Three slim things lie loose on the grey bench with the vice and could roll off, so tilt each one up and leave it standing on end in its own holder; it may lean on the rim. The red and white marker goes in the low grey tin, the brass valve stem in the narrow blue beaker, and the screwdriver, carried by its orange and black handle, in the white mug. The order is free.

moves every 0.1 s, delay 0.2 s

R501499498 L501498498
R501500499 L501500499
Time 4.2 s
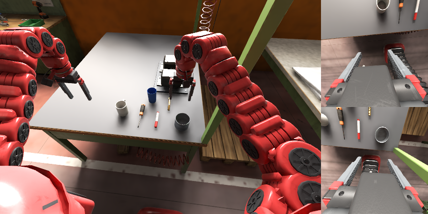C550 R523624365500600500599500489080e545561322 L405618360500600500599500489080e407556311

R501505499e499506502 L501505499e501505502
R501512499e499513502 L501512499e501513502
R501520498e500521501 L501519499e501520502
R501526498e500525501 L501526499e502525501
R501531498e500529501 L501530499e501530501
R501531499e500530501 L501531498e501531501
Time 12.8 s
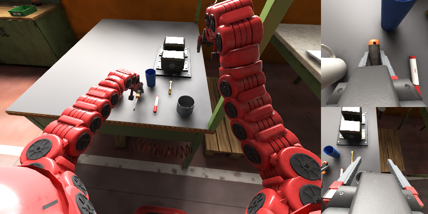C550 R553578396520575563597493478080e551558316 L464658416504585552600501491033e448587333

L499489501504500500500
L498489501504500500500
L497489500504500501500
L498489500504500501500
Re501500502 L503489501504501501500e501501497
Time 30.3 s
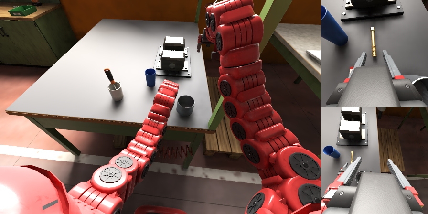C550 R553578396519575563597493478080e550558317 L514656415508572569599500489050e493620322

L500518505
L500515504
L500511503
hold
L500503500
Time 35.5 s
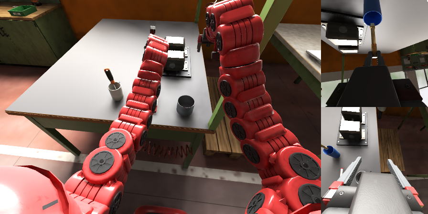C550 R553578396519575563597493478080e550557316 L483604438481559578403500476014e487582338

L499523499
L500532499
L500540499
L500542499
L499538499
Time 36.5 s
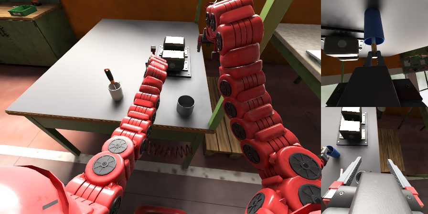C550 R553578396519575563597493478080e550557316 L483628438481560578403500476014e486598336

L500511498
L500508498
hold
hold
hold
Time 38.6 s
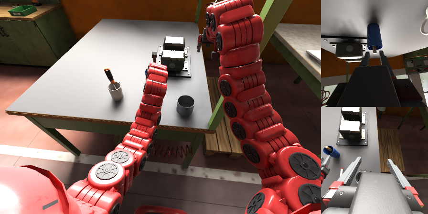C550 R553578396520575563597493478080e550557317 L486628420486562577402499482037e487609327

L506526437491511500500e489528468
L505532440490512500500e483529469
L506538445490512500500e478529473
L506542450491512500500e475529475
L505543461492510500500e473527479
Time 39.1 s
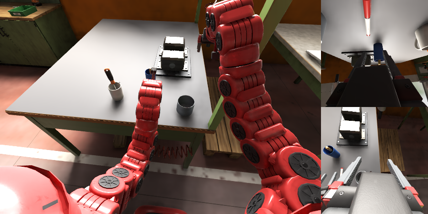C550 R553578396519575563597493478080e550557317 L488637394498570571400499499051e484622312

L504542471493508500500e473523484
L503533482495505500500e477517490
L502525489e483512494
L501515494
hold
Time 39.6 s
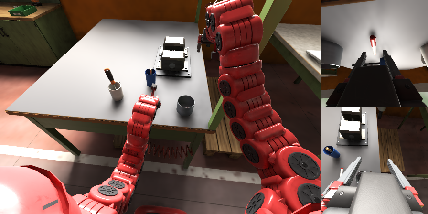C550 R553578396520575563597493478080e550558317 L490653382506576565401499510051e474633303

hold
hold
hold
L500504501
L500509502e494504501
L501515504e490506502
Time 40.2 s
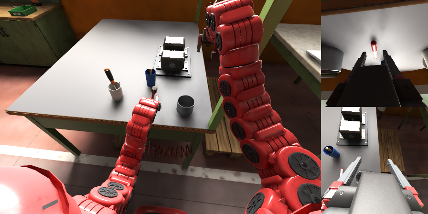C550 R553578396520575563597493478080e550558317 L491656381507577564401499511051e471635302

L501517505e487506502
L500516505e488505502
L500512503e490503501
L500506501
hold
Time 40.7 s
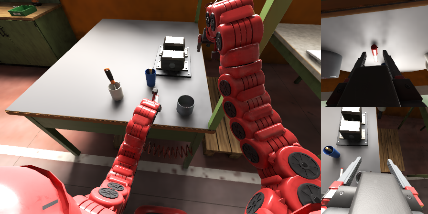C550 R553577396519575563597493478080e550557317 L491662383506577564401499511051e468636302

hold
hold
L499499499500501500460
L499499499500501500460
L499499499500500500460
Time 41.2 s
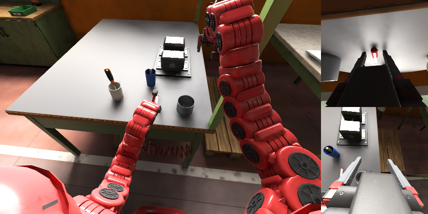C550 R553578396520575563597493478080e550558317 L491664383507577564401499511051e466637302

L499499500500500500460
L500499500500500500471
hold
L500499499
hold
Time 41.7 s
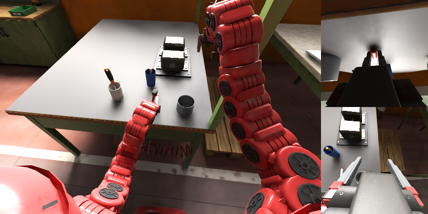C550 R553578396519575563597493478080e550558317 L491664383507577564401500512019e466637302

hold
L500494499
L501487499500499499500
L502476500500496496500
L504469500500492492500
L505467500499485487500
L506469500498479481500
L507472500497475477500
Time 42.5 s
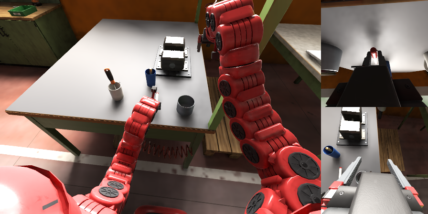C550 R553578396520575563597493478080e550558317 L492656383508576564400505506019e467634304

L507473500497473475500
L507474500497472475500
L508473501497472474500
L509473500497472474500
L510475500497472474500e528484504
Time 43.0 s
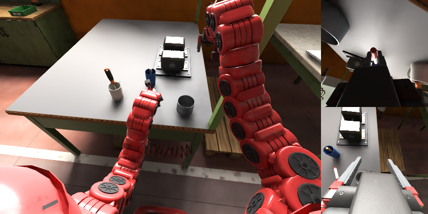C550 R553578396520575563597493478080e550558317 L495645383510576565411536471019e474628307

L509476500496472474500e535483499
L510475500496472474500e537480499
L511474500496472474500e535478498
L511475500496472474500e536475496
L512476500496472474500e537471494
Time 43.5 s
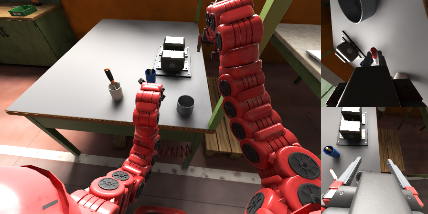C550 R553578396520575563597493478080e550558317 L498636384512575565448561440019e486622307

L512476500496473474500e537467490
Re500500502 L512476500496473475500e533464487
Re500499502 L513477499496473475500e526462486
Re501500501 L513477500496473474500e518465488
L514476499495473474500
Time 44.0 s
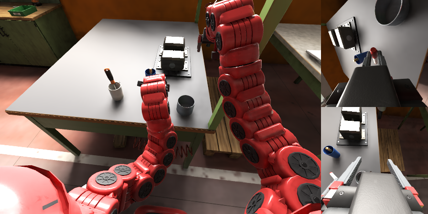C550 R553578396519575563597493478080e550558317 L503626385514574566499566425019e500610305

L515476500495473474500
L516477500495473473500
L516479501495473473500
L516481501495473473500
L518483501494473473500
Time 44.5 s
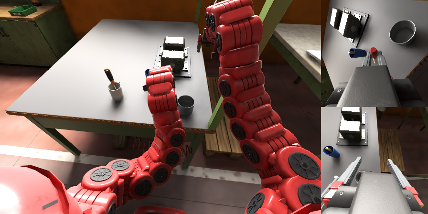C550 R553578396519575563597493478080e550558317 L510618385516573566550552431019e506598301

L520484501494473473500
L522485501494473473500
L523488501494473472500
L523494501494474473500
L524500501494475473500
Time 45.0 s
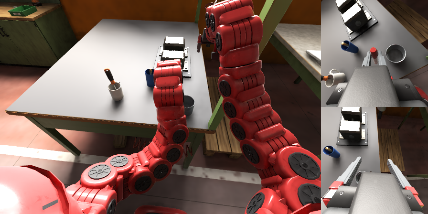C550 R553578396519575563597493478080e550558317 L518611386517572567587521455019e508593303

L523506501495478476500
L521511500496481480500
L517513500497487486500
L513512500498492491500
L507508500
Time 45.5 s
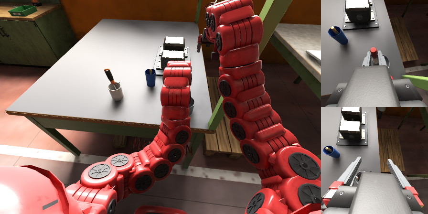C550 R553578396519575563597493478080e550558317 L527613387520571567598487485019e510594303

L503504499
hold
hold
hold
L499504499
L498511500
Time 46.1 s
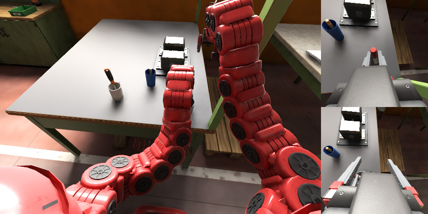C550 R553578396519575563597493478080e550558317 L530616387520571567598482490019e511597302

L497522501
L496530502
L495534502
L495534501
L495531501500499500500
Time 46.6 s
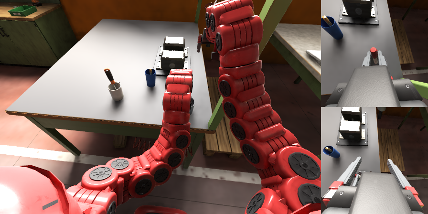C550 R553578396519575563597494478080e550558317 L529622388520571567598482490019e510601301

L496526501
L497522501
L498519500
L498513499
L498508499
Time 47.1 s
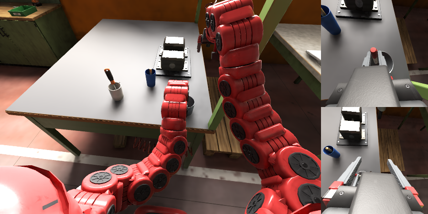C550 R553578396519575563597493478080e550558317 L528634389520571567598482490019e509609299

hold
hold
hold
hold
L500500500500500500520
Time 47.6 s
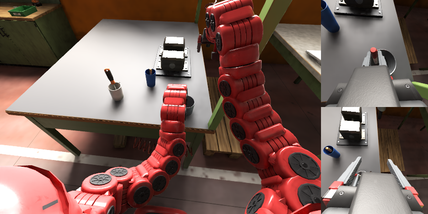C550 R553578396519575563597493478080e550558317 L527639389520571567598481491019e508612299

hold
hold
hold
hold
hold
L499497497
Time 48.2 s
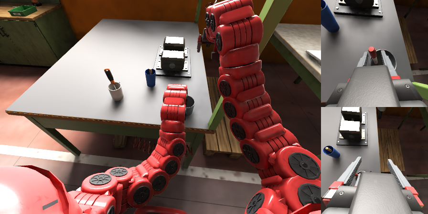C550 R553578396519575563597493478080e550558317 L527639389520571567598481491039e508612299

L498493495
L497485490
L495476485
L493465479
L491455473
L491448470500500500540
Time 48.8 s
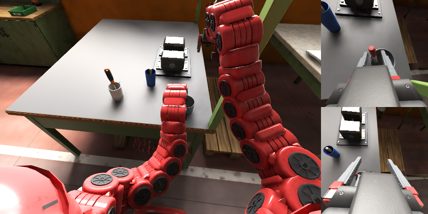C550 R553578396519575563597493478080e550558317 L527635387520571567598481490039e509610297

L491444469500500500540
L492446471499500500540e514461490
L492452475499500501527e511459490
L493461479e509465491
L494472484e505474494
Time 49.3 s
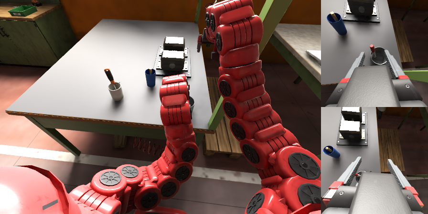C550 R553578396519575563597493478080e550558317 L523616376521570568598481490067e516599292

L496480490e503484498
hold
hold
hold
hold
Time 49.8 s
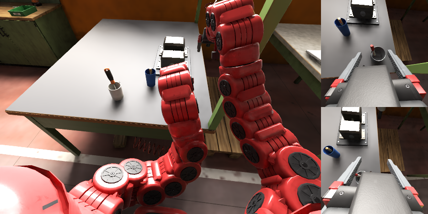C550 R553577396519575563597494478080e550557317 L522604370520571567598482490080e518588288

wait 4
L498498498
hold
hold
L499499499
hold
hold
